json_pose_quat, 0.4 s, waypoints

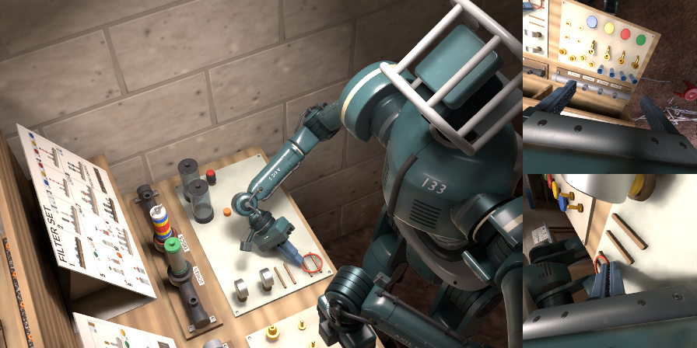R 266 -204 19, -34 72 -60, 49 -41 -77, 4. L 406 199 413, 0 0 -100, 0 100 0, 110. Base. Camera 721 586 1530, -27 -57 -78, -88 48 -5
{"right": {"position": [0.266, -0.204, 0.019], "rotation": [0.445, -0.838, -0.314, 0.035], "gripper": 0.004}, "left": {"position": [0.406, 0.199, 0.413], "rotation": [0.000, 0.000, -1.000, 0.000], "gripper": 0.110}, "base": [0.000, 0.000, 0.000]}

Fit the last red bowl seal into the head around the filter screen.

{"right": {"position": [0.283, -0.213, 0.059], "rotation": [0.425, -0.859, -0.285, 0.015], "gripper": 0.006}, "left": {"position": [0.406, 0.199, 0.412]}}
